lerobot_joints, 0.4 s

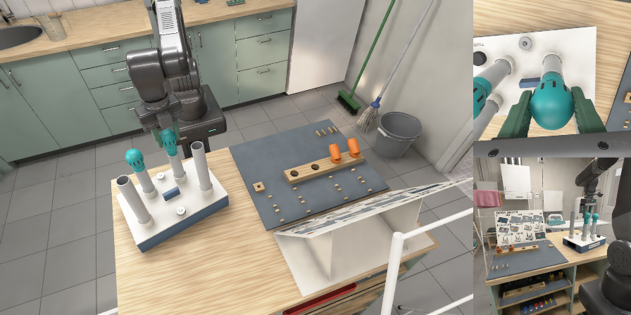R joints 8 18 86 0 76 -21, 474 -124 251, 0 0 -100, -22 98 0, 42. Torso joints 467. Base. Camera 1084 -108 800, -64 19 -74, 33 94 -5
{"j1.pos": 8.0, "j2.pos": 18.4, "j3.pos": 85.7, "j4.pos": -0.1, "j5.pos": 75.8, "j6.pos": -20.7, "grip.pos": 38, "t1.pos": 467.2, "forward.pos": 0.0, "left.pos": 0.0, "turn_left.pos": 0.0}

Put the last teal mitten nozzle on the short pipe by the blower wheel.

{"j1.pos": 8.0, "j2.pos": 19.3, "j3.pos": 87.5, "j4.pos": -0.1, "j5.pos": 73.0, "j6.pos": -20.7, "grip.pos": 27, "t1.pos": 467.3, "forward.pos": -0.1, "left.pos": -0.1, "turn_left.pos": 0.0}
